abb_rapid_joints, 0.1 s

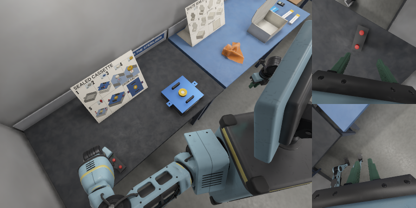R joints 115 56 -122 115 91 -69 -124, 396 -289 160, 0 0 -100, 2 -100 0, 22. L joints 64 122 -95 106 100 -52 -156, 103 660 123, -1 0 -100, -69 72 0, 72. Torso joints 512. Base. Camera -47 438 1089, 41 -9 -91, -18 -98 2
T_ROB_R: MoveAbsJ [114.8,55.8,-122.1,115.1,90.6,-69.2,-124.5], vmax, fine, tool0;
T_ROB_R: g_MoveTo 21.8;
T_ROB_L: MoveAbsJ [64.5,121.7,-95.4,106.3,99.6,-52.4,-155.8], vmax, fine, tool0;
T_ROB_L: g_MoveTo 72.5;
Set_torso [512.4];
Set_base [0.0,0.0,0.0];

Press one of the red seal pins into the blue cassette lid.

T_ROB_R: MoveAbsJ [114.8,55.6,-122.1,115.2,90.6,-69.3,-124.1], vmax, fine, tool0;
T_ROB_L: MoveAbsJ [64.6,121.6,-95.6,105.8,99.9,-52.4,-156.3], vmax, fine, tool0;
Set_base [3.2,-17.8,-0.1];
